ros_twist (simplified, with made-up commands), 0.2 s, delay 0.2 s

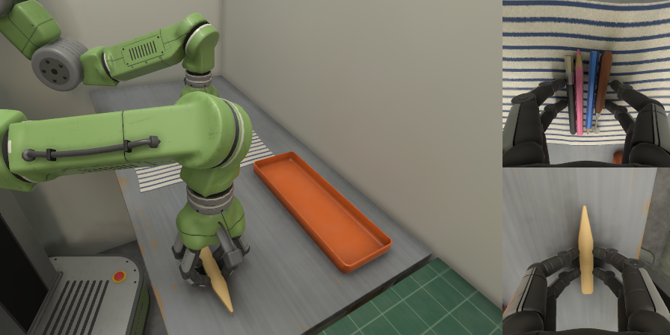R 491 -211 22, 0 0 -100, -91 -41 0, 18, tips 18 -17 146, 18 17 146, -18 17 146, -18 -17 146. L 445 184 17, 0 0 -100, 92 40 0, 67, tips 18 44 147, 18 -39 147, -18 -39 147, -18 39 147. Base. Camera 506 -496 448, 9 79 -61, 100 -6 7

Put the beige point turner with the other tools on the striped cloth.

right_twist: {linear: {x: 0.011, y: 0.205, z: 0.047}, angular: {x: 0.00, y: 0.00, z: 0.00}}
right_gripper: {position: 0.003}
right_thumb: {thumb_x: 0.000, thumb_y: 0.000, thumb_z: 0.000}
right_index: {index_x: 0.000, index_y: 0.000, index_z: 0.000}
right_middle: {middle_x: 0.000, middle_y: 0.000, middle_z: 0.000}
right_ring: {ring_x: 0.000, ring_y: 0.000, ring_z: 0.000}
left_twist: {linear: {x: 0.000, y: 0.000, z: 0.000}, angular: {x: 0.00, y: 0.00, z: 0.00}}
left_gripper: {position: 0.059}
left_thumb: {thumb_x: 0.000, thumb_y: -0.014, thumb_z: 0.002}
left_index: {index_x: 0.000, index_y: -0.005, index_z: 0.002}
left_middle: {middle_x: 0.000, middle_y: -0.006, middle_z: 0.002}
left_ring: {ring_x: 0.000, ring_y: 0.000, ring_z: 0.000}
cmd_vel: {linear: {x: 0.000, y: 0.000}, angular: {z: 0.00}}
